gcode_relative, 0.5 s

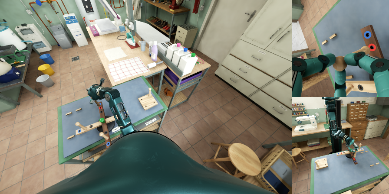R 508 348 233, 22 62 -76, -52 -58 -62, 17, tips 0 -18 152, 14 8 152, -15 8 151. Base. Camera 102 -3 793, 57 -3 -82, -5 -100 0

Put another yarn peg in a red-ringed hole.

G91 G1 X0.9 Y0.5 Z-30.9 A0.7 B1.4 C0.0 S2.7
